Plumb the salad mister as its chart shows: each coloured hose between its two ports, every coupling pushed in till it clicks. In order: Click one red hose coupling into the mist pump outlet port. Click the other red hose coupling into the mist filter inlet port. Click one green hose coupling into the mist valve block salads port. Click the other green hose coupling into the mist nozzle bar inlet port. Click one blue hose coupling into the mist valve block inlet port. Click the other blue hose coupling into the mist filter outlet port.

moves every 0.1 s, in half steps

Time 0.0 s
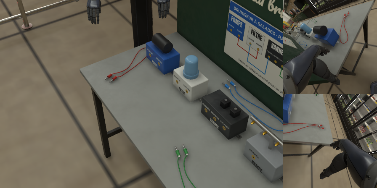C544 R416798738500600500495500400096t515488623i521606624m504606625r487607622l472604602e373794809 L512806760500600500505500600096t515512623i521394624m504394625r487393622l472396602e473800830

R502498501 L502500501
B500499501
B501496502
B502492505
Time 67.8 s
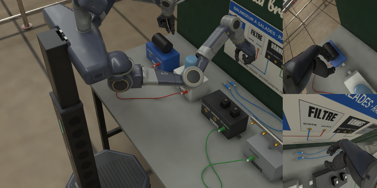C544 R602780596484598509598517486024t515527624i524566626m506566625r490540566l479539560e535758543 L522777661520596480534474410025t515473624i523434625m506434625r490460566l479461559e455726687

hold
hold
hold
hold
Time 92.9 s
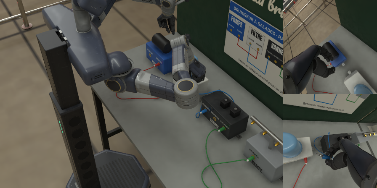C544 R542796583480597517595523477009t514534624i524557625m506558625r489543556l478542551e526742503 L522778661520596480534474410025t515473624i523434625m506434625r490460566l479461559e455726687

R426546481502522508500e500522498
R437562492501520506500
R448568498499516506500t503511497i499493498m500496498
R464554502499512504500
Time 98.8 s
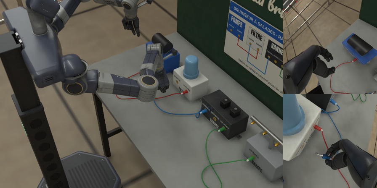C544 R508832613488591539534541416009t515533624i524558625m506557625r489543556l478542551e487766541 L476777660520596480534474410025t515473624i523434625m506434625r490460566l479461559e410726685

R545514526497508505500t502514496i498491497m500496498e496498552
R535504518t502516495m500495498
R523498511i497490496m500494497
R516498508
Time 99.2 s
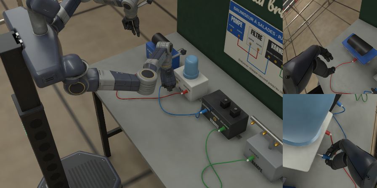C544 R516834617486591538530541414009t515534624i524558626m506557625r489543556l478542551e487766549 L476777660520596480534474410025t515473624i523434625m506434625r490460566l479461559e409726685

R514498507
R510498506t502513496i499491497m500496499
R505498503t502511497i499492498m500497499
hold
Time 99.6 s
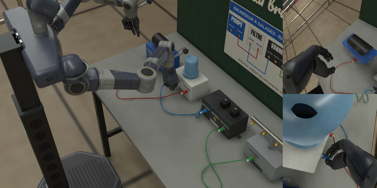C544 R519834619487591539530541414009t515534624i524558626m506558625r489543556l478542551e486765552 L476777660520596480534474410025t515473624i523434625m506434625r490460566l479461559e409726685

Ri498492497
hold
hold
hold
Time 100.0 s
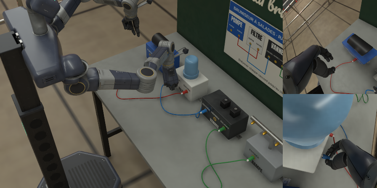C544 R519834619487591539530541414009t515533624i524558626m506557625r489543556l478542551e486765552 L476777660520596480534474410025t515473624i523434625m506434625r490460566l479461559e409726685

R498500499
hold
hold
hold
Rt502519493i498489496m500493497r500499501l501500501
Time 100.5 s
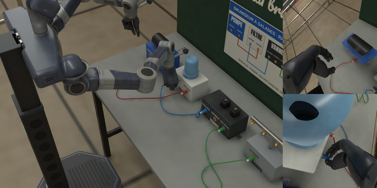C544 R519834619487591539530541414009t515533624i524557626m506557625r489543556l478542551e486766552 L476777660520596480534474410025t515473624i523434625m506434625r490460566l479461559e409726685

R500498500t504530487i497484493m499488494
R502496501t504531486i496483493
R503496503t504532486m499486493r500501500
R507498504r500501499l500500499
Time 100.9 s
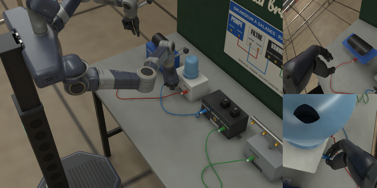C544 R519834619487591539530541414008t514535624i523558626m505557624r490543557l478542552e486765553 L476777660520596480534474410025t515473624i523434625m506434625r490460566l479461559e409726685

R512498507t505531486i498482493
R516498508502502500500t506535482i498479491m501484491
R519498510t507539479i497477490m501481490
R517496510t508543475i494475488m499479488
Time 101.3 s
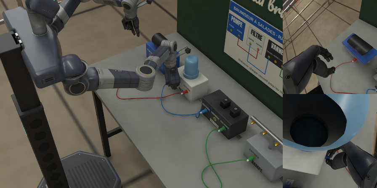C544 R521834620486591538529541413007t514535624i525557626m508558625r490543556l478542551e485765556 L476777659520596480534474410025t515473624i523434625m506434625r490460566l479461559e410726685

R520494514
R517498512t509542476
R519496512i496474488m500478488
hold
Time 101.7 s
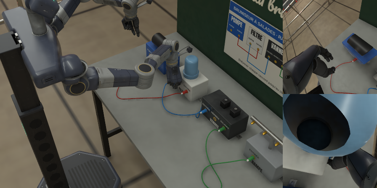C544 R524834622486591539529541414006t512536624i523558626m505558625r490543556l478542551e485765559 L476777660520596480534474410025t515473624i523434625m506434625r490460566l479461559e410726685

hold
hold
Rt508543475m499477487
Rt508542477m499478488
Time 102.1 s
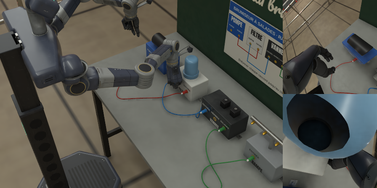C544 R524834621486591539529541413006t513536624i524557626m506557625r490543556l478542551e485765559 L476777659520596480534474410025t515473624i523434625m506434625r490460566l479461559e410726685

R500498502t506529487i497486494m500489494r500499502l500499501
R498498499500500500500t503499499i501510500m501510500r500499504l501498505
R498498499t502476501i500523500m501521500r500497507l500499506
Rt501470500i500522499m500527500r500498508l501498507
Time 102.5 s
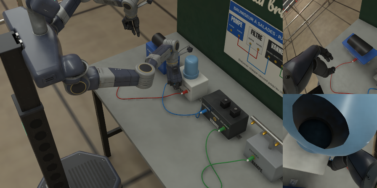C544 R524834622486591538529541413031t515525625i525572627m507571625r490541561l478540556e485765558 L476777660520596479534474410025t515473624i523434625m506434625r490460566l479461559e410726685

Rt500473500i498520499r500499505
R497494495t500490499i499509499m500509500r500500502
R492480485t500499500i499504500m500501500r500500501
R484460477500500498500r500500501
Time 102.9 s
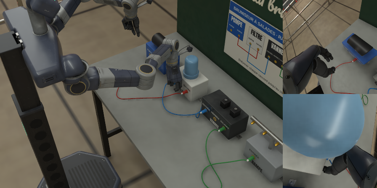C544 R523831620486591538529541413062t515508624i524585626m506585625r490540565l479539559e486764556 L476777660520596480534474410025t515473624i523434625m506434625r490460566l479461559e409726685

R464434469496494493500e516470453
R444418464491488488500i500499500e516454445
R430416465488482482500
R426426472487480480500
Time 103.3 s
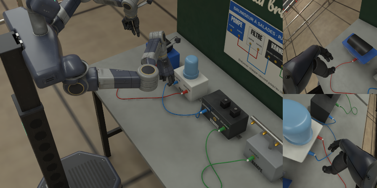C544 R511814612494595531542531415061t515509624i524584626m506585625r490540566l479539559e489756545 L476777660520596480534474410025t515473624i523434625m506434625r490460566l479461559e409726685

R441444483490486486500
R459466491494492493500
R479484497497496497500
hold
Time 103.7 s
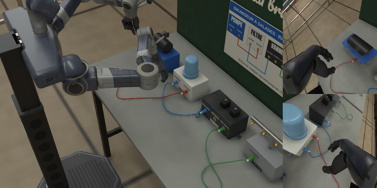C544 R504808610498596528548525416060t515509624i524584626m506585625r490540566l479539559e489752542 L476777660520596480534474410025t515473624i523434625m506434625r490460566l479461559e409726685

hold
hold
R496498499
hold
hold
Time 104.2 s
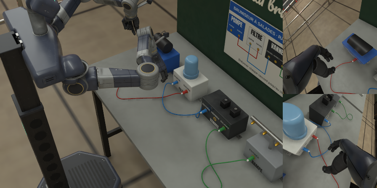C544 R504808610498596528548525416060t515509624i524584626m506585625r490540566l479539559e489752542 L476777660520596480534474410025t515473624i523434625m506434625r490460566l479461559e409726685

hold
hold
hold
hold
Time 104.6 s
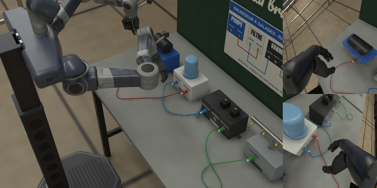C544 R504808610498596528548525416060t515509624i524584626m506585625r490540566l479539559e489752543 L476777660520596480534474410025t515473624i523434625m506434625r490460566l479461559e409726685

hold
hold
hold
hold
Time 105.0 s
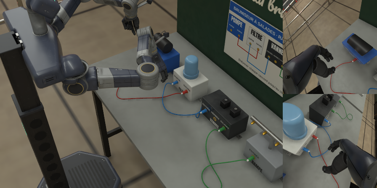C544 R504808610498596528548525416060t515509624i524584626m506585625r490540566l479539559e489752543 L476777660520596480534474410025t515473624i523434625m506434625r490460566l479461559e409726685

done
